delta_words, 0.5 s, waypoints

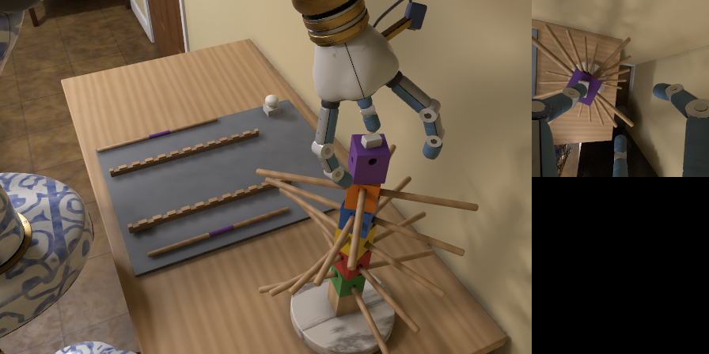R 130 381 454, 39 92 -9, 3 -11 -99, 94, tips 0 -55 147, 47 27 147, -48 28 147. Base. Camera 807, 0 68 73, 100 0 0

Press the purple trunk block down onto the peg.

R right 2 down 19 near 1 open 1t500499500i500500500m500500500 B500500500
